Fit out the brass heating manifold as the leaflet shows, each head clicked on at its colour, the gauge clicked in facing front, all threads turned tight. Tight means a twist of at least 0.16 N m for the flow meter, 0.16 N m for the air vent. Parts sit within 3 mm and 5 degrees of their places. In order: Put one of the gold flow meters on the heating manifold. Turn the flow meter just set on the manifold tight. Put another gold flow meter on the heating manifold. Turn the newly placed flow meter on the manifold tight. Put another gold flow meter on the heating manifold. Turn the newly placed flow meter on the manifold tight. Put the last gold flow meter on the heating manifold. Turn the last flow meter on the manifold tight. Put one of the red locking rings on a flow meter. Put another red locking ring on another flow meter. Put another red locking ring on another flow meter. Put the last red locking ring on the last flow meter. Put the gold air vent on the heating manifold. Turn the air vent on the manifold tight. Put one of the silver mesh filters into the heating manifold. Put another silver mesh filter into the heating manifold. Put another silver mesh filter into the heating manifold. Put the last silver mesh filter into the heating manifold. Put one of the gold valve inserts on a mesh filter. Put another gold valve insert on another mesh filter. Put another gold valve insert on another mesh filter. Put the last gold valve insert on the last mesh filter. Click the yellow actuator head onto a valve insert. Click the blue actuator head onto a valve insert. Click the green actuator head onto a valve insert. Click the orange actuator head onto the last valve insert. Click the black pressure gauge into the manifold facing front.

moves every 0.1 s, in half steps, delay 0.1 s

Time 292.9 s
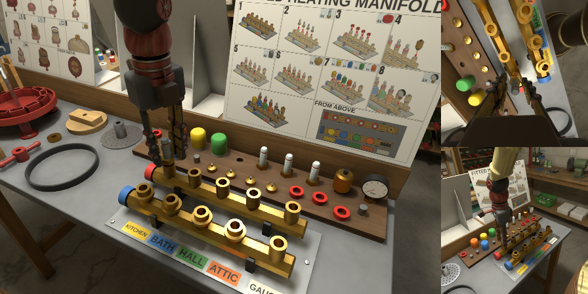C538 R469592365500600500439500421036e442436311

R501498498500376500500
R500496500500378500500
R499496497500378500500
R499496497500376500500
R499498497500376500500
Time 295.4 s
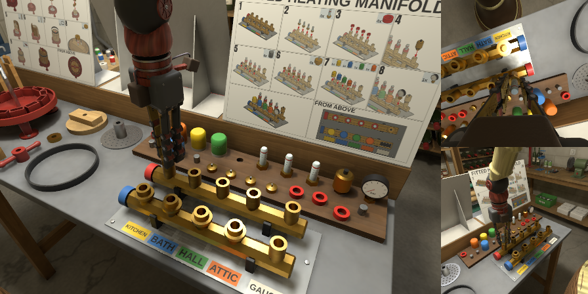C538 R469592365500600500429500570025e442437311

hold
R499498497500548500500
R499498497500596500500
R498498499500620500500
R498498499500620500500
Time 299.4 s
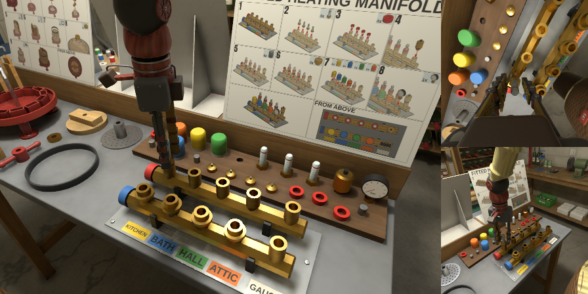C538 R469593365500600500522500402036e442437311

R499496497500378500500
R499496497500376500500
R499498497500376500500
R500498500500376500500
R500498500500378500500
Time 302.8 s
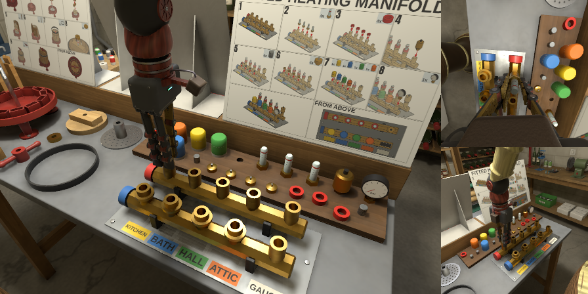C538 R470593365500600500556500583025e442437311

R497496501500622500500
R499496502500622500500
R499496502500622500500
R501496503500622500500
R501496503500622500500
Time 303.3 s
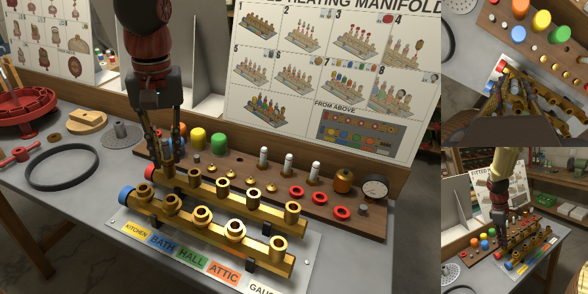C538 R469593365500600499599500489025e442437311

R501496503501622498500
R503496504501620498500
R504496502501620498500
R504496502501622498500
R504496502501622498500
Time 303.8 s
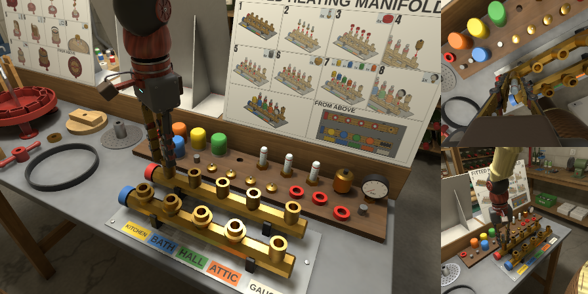C538 R469593365499600500538500407025e442437311

R504496500501622498500
R504496500501622498500
R504496500498622499500
R505496498498620499500
R504496497498620499500
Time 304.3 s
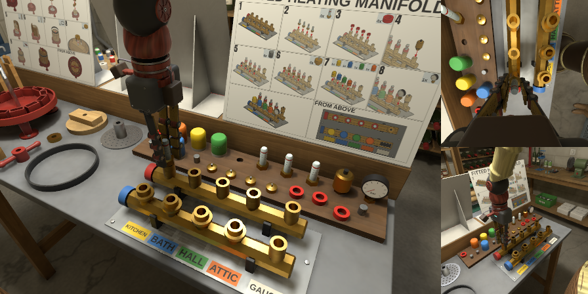C538 R469593365499600500445500416025e442437311

R504496497500616500511
R504496497500582500500
R502496496498544499500
R502496496498516499500
hold
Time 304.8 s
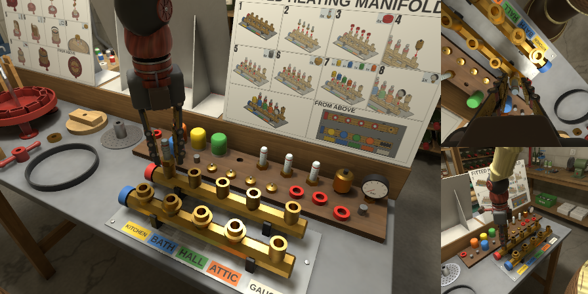C538 R469593365500600500404500474036e442437311

hold
R499496497500492500500
R499496497500454500500
R499496497500410500500
R498498499500386500500
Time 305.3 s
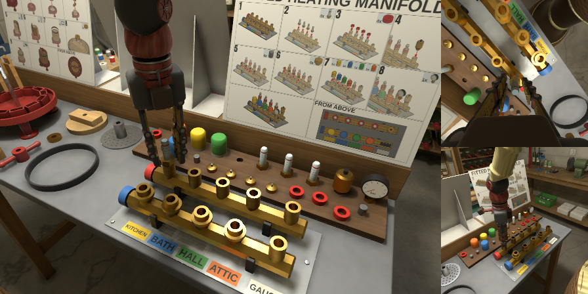C538 R469593365500600500411500454036e442437311

R498498499502382501500
R499498497502382501500
R502496496500382500500
R500496496500382500500
R499498497500382500500
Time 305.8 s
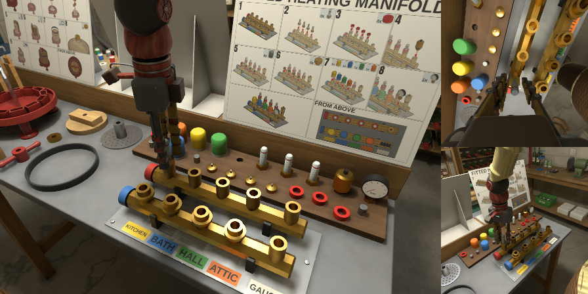C538 R469593365500600500505500400036e442437311

R499498497500382500500
R500498500500382500500
R500496500500382500500
R499496497500382500500
R499496497502382501500
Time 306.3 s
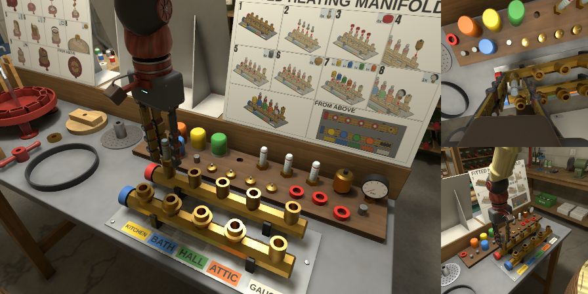C538 R469593365500600500584500445036e442438311

R499498497502382501500
R501498498500382500500
R501498498501382498500
R500496500501382498500
R499496497500382500482
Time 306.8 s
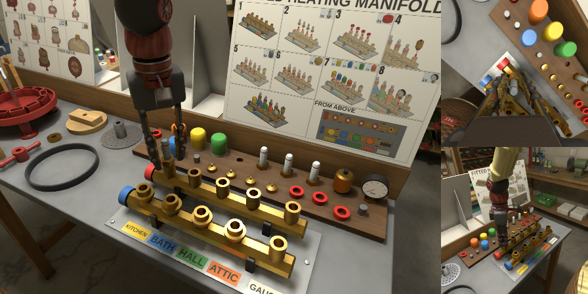C538 R470593365500600500589500545036e442437311

R499496497500382500500
R499498497500388500500
R498498499500428500500
R498496499500470500500
R500496500
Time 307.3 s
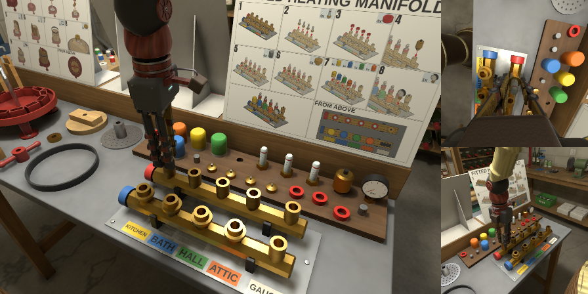C538 R469593365500600500525500597027e442438311

hold
hold
hold
R500496500500550500500
R500496500500600500500
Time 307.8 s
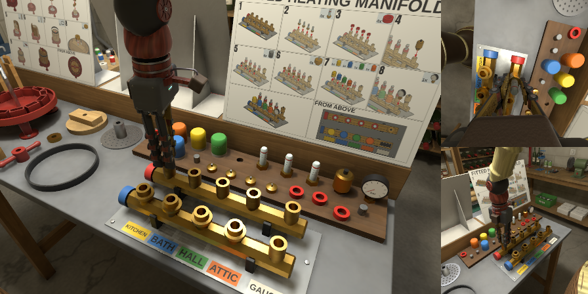C538 R469593365500600500535501594026e442438311

R501496498500624500500
R501496498501626498500
R501496498501628498500
R501496498501628498500
R501496498500626500500
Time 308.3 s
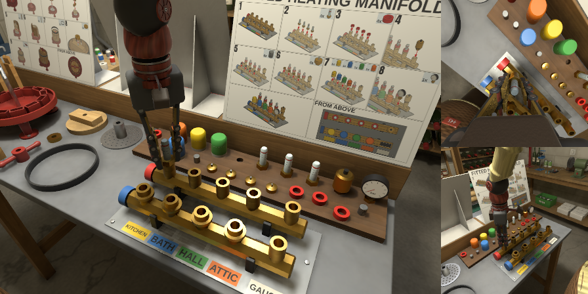C538 R469593365500600500599500510025e442438311

R501496498500624500500
R501496498501624498500
R501496498501624498500
R501496498500626500500
R501496498500626500500
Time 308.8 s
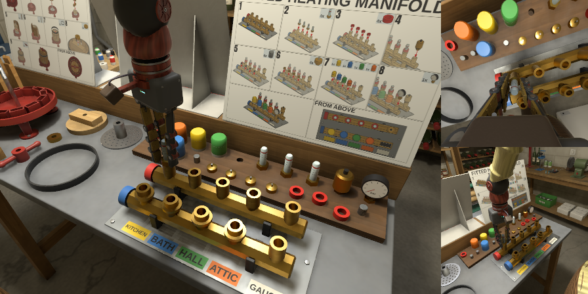C538 R469593365500600500554500416025e442438311

R501496498500626500500
R501496498500624500500
R501496498500624500500
R501496498500622500500
R501496498500604500500
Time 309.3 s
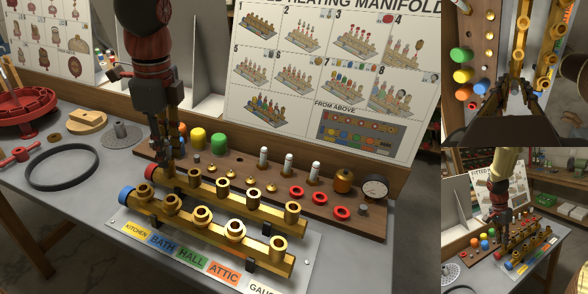C538 R469593365500600500450500414025e442438310

R501496498500580500500
R501496498500558500500
R501496498500542500500
R501496498500530500500
R501496498500520500500
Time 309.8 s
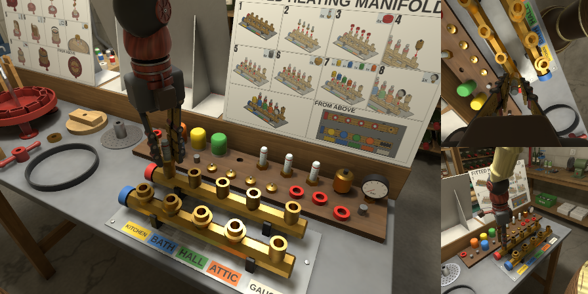C538 R469594365500600500415500448025e442438311

R501496498500512500500
R501498498500500500500
hold
hold
hold
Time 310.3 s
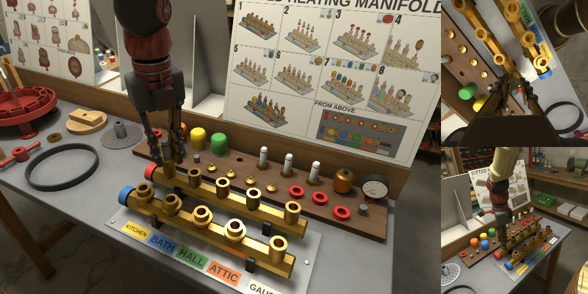C538 R469594365500600500413500450025e442438311

hold
R501496498500500500511
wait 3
R499496497
hold
hold
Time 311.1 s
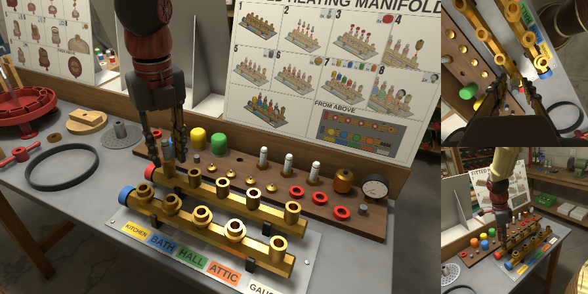C538 R469593365500600500413500450036e442437311

hold
R499474497
R501448498500498500500
R511418501501494498500
R521406502500484500500
R546410511500454500500
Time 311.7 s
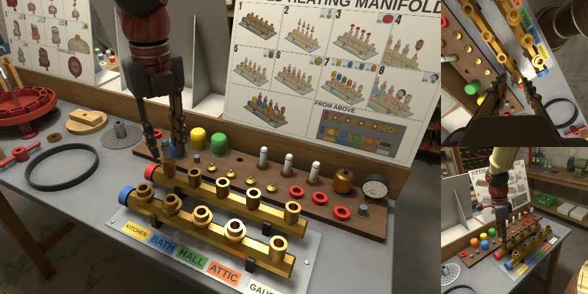C538 R471582365501600501415501448036e438430303

R569432518499422502500
R587466523499402502500
R595494524500396500500
R596518522499394497500
R593530523501392498500
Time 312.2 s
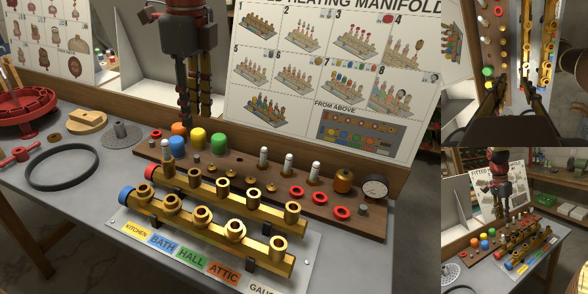C538 R490572371499600500472500404036e448433305

R591542523501392498500
R590550522501394498500
R587556523502394496500
R582560523502396496500
R567556517502412496500
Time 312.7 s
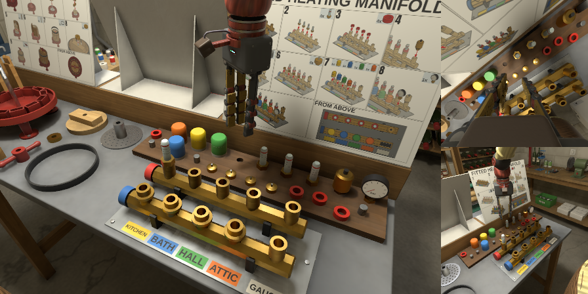C538 R511583376499600500554501416036e461445313

R549546513501432498500
R526530506502462496500
R511516501502486496500
hold
R498498499
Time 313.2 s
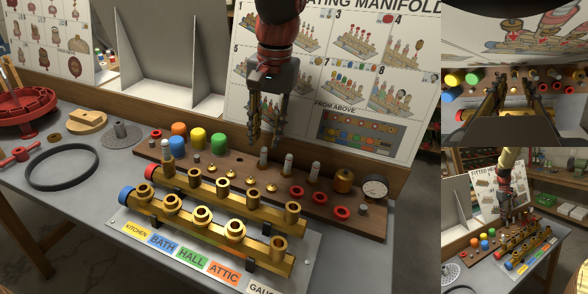C538 R523595379500600500588500452036e469456318

hold
hold
hold
hold
R496496500
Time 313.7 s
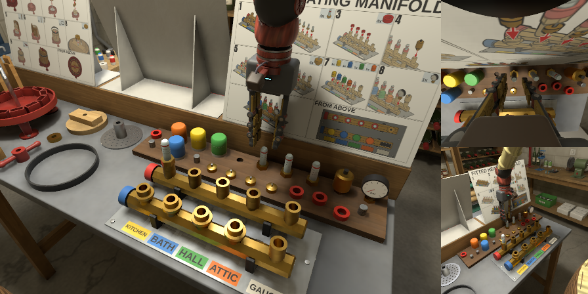C538 R523595380500600500588500452036e469456319

hold
hold
hold
R496514498
R496532498500498500500
R496550498
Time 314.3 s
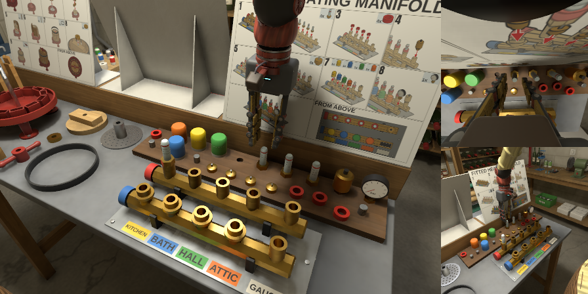C538 R522597380500600500588500452036e470458320

R498554499
R496550498
R496540498500500500482
R498526499
R497516496
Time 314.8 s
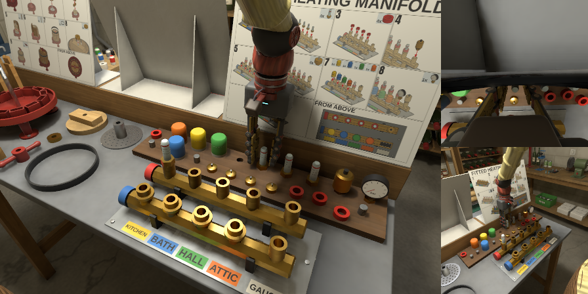C538 R522610380500600499588500453036e473466323

R497504496
hold
hold
R498496499
hold
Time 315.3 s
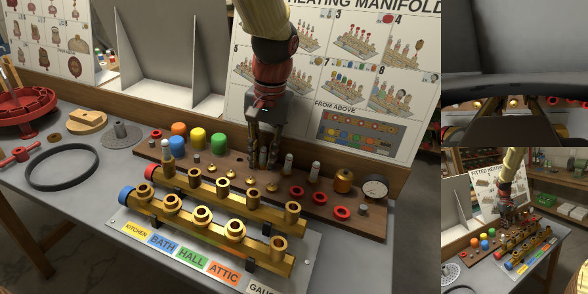C538 R522611380500600500588500453025e473466323

hold
R498496499500500500492
hold
hold
R493474496
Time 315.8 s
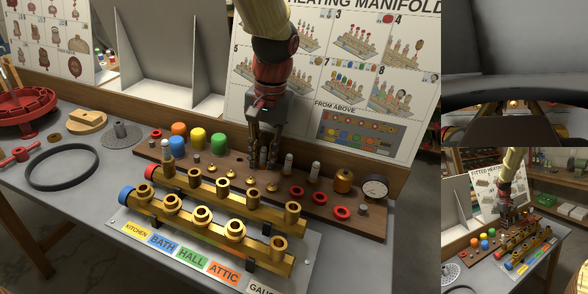C538 R522611380500600500588500453025e473466323

R488450492501496498500
R472426484503470499500
R453418473500438500500
R440426464500414500500
R433442460497402501500
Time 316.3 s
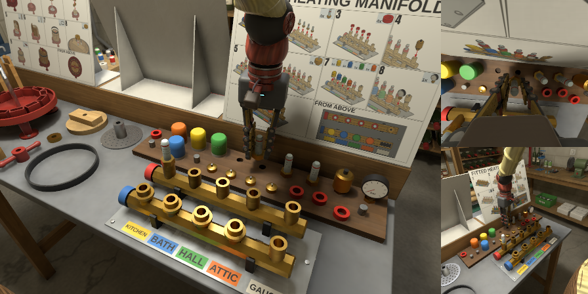C538 R518599377501600501596500472025e468455318

R431462459497396501500
R432470462497394501500
R431480459499394502500
R431482459500394500500
R433488460500396500500
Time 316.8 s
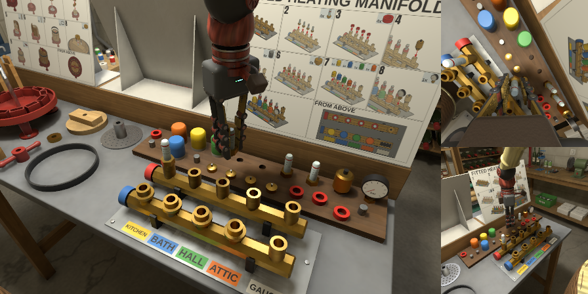C538 R499589366500600501576499565025e454440309

R434494463500396500500
R441500466497402501500
R450504471497414501500
R468508480499446502500
R483508489502476501500
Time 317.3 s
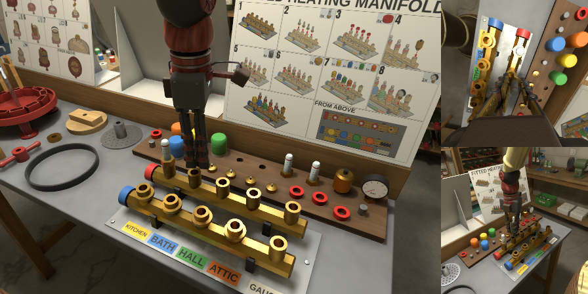C538 R485590358500600500502500600025e448436305

hold
R496500498500500500500
R499498497
hold
hold
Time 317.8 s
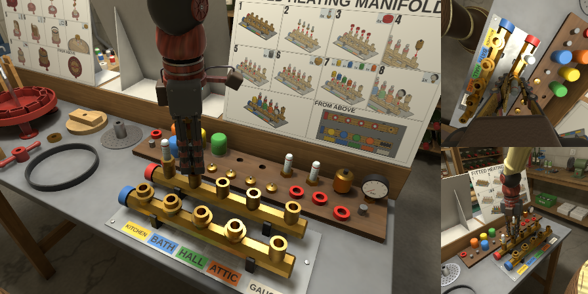C538 R483591357500600500497500600025e448436305

hold
R498498499
R496502498
R496504498
R497506496
R499506497
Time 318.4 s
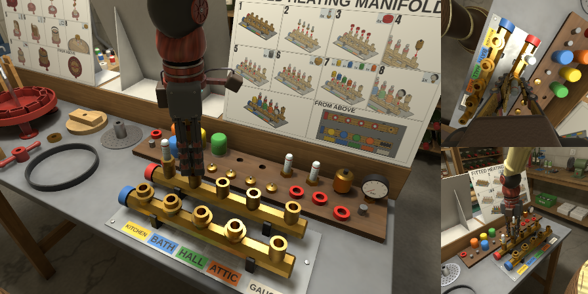C538 R483592357500600500497500600025e448437306

R498506499
R498496499
hold
hold
hold
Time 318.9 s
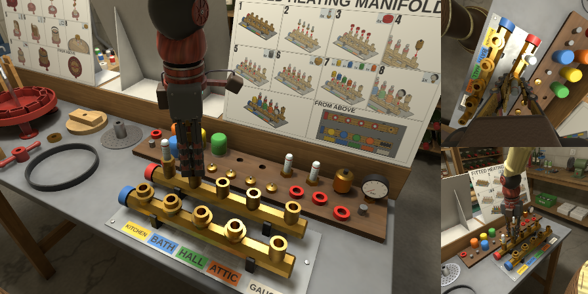C538 R483593357500600500498500600025e448437306

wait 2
R498498499500546500500
R498498499500590500500
R498498499500614500500
R498498499500616500500
R498498499500616500500
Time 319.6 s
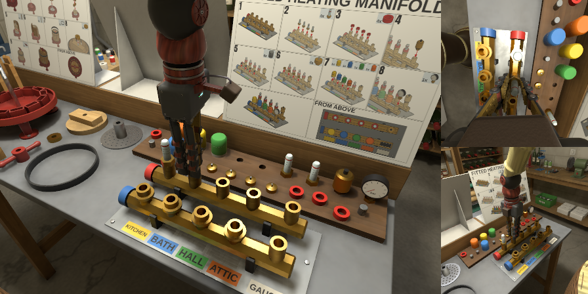C538 R483593357500600500555500583025e448437306

R498498499500616500500
R498498499500616500500
R498498499500616500500
R498498499500616500500
R498498499502618501500
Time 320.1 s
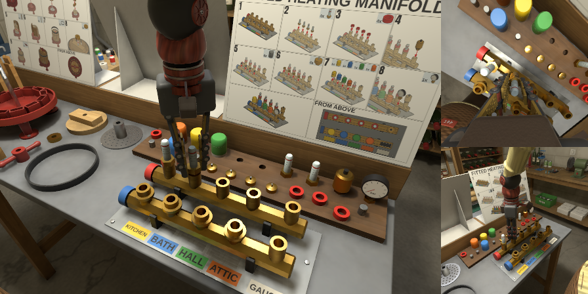C538 R483593357500600500600500506025e448437306

R498498499502618501500
R499498497500616500500
R499498497500616500500
R499498497502616501500
R499498497502616501500
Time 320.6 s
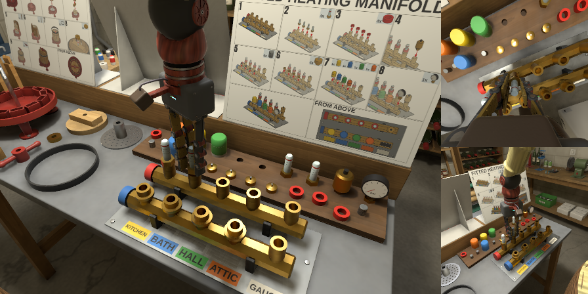C538 R484593357500600500548500412025e448438306

R499498497500616500500
R499498497502616501500
R499498497502616501500
R499498497500618500500
R499498497500618500500
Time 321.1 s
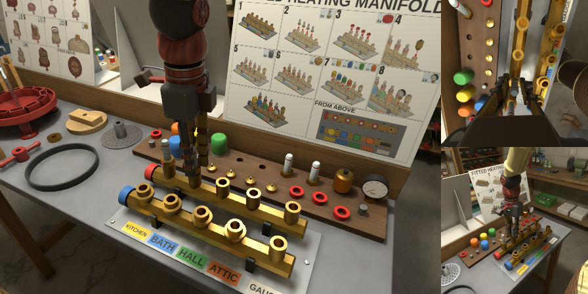C538 R484593357500600500459500409025e449438306

R499498497500616500500
R498498499500610500511
R498498499500578500500
R498498499500542500500
R499498497500516500500
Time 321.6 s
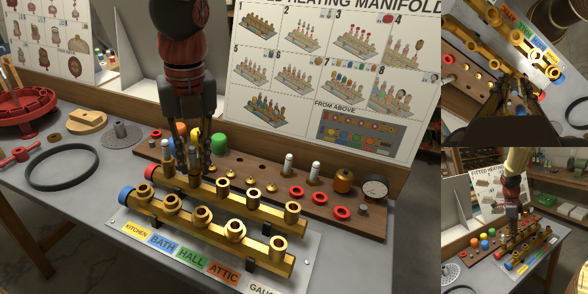C538 R484593357500600500402500482025e449438306

hold
hold
R498498499500490500500
R498496499500450500500
R497496501501408498500
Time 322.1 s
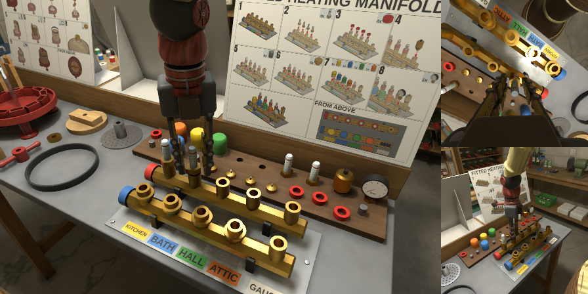C538 R484593357500600500402500481036e449438306

R498496499501382498500
R496498498500378500500
R499496497500376500500
R499496497500376500500
R499496497500376500500
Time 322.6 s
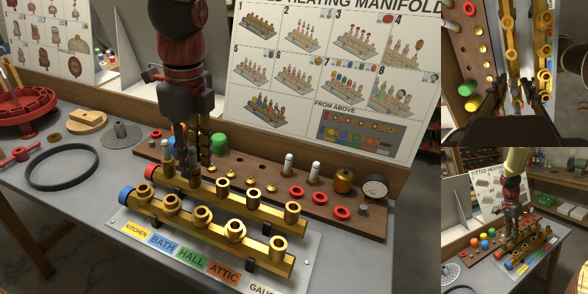C538 R484593357500600500466500406036e448438306

R498496499500378500500
R498496499500378500500
R498496499500378500500
R499498497500376500500
R499498497500376500500
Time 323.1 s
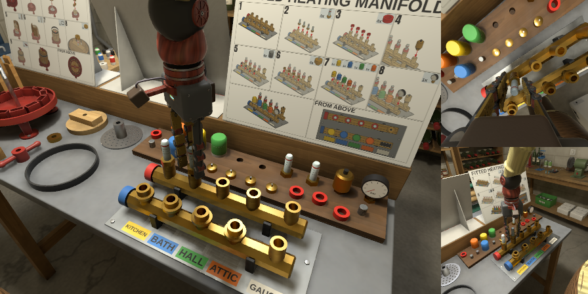C538 R483593357500600500567500426036e448438306

R499496497500376500500
R498496499501378498500
R498496499501378498500
R499496497500376500500
R500496500500376500500
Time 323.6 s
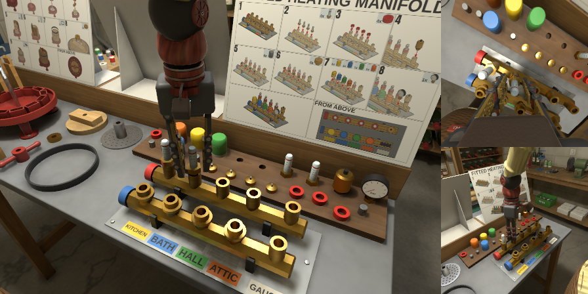C538 R483593357500600500597500526036e448438306

R498496499500378500500
R496498498501378498500
R499496497501376498500
R499496497500376500500
R498496499500376500482
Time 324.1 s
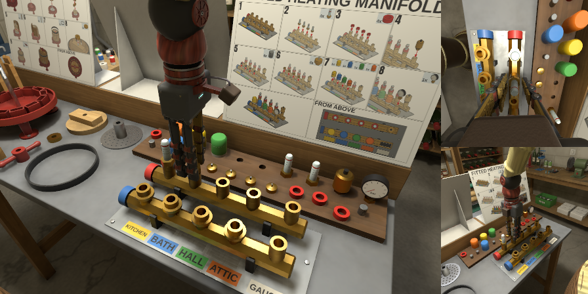C538 R484593357500600500521500598036e448438306

R498498499500378500500
R496498498500386500500
R498496499500426500500
R499496497500470500500
R499496497
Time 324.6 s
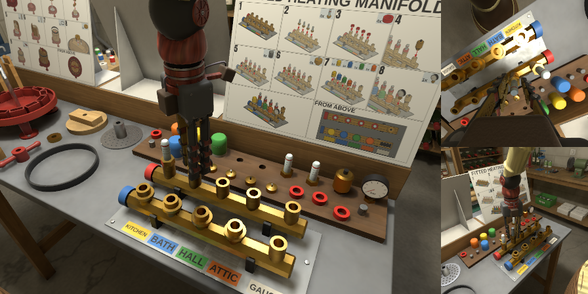C538 R483593357500600500439500579026e448438306

hold
hold
hold
R498496499503548499500
R498496499503596499500
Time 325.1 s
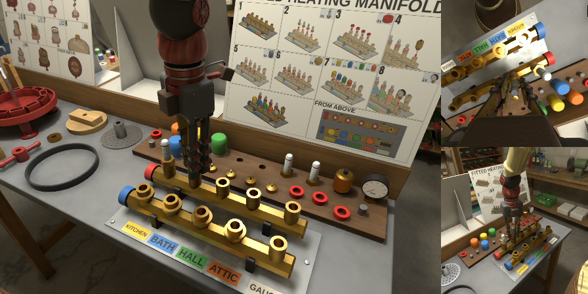C538 R484593357500600500440500580025e448438306

R498496499500620500500
R498496499500620500500
R498496499500620500500
R498496499502622501500
R498496499502622501500
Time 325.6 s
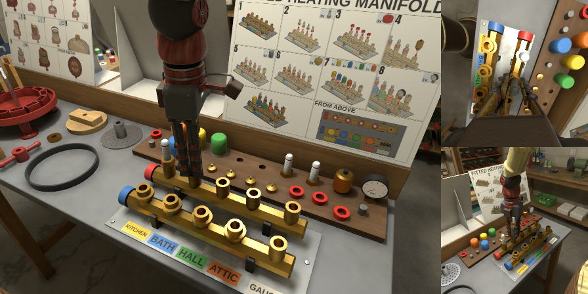C538 R484593357500600500539500592025e448438306

R498496499500622500500
R498496499500622500500
R498496499502622501500
R498496499502622501500
R498496499500622500500
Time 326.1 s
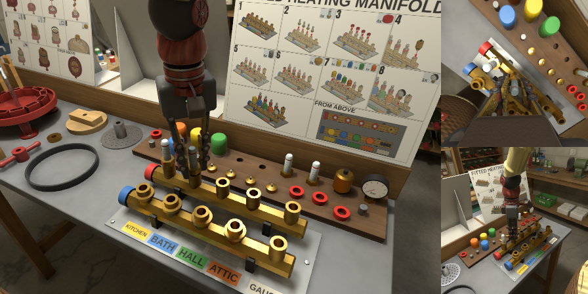C538 R483593357500600500600500509025e448438306

R498496499500622500500
R498496499502622501500
R498496499502622501500
R498496499500622500500
R499496497500622500500
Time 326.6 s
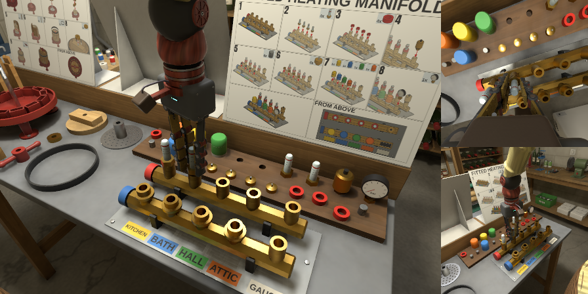C538 R483593357500600500555500416025e448438306

R499496497502620501500
R499496497500620500500
R498496499500622500500
R498496499500622500500
R498496499500622500500
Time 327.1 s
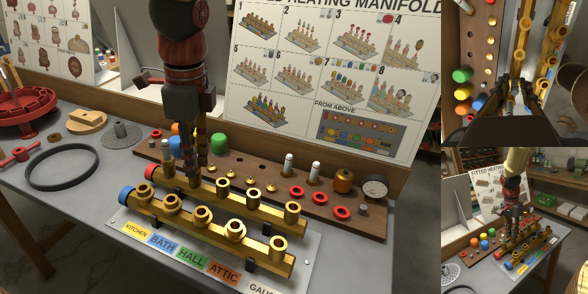C538 R483593357500600500462500407025e449438306

R498496499500622500500
R498496499500616500511
R498496499500582500500
R498496499500544500500
hold
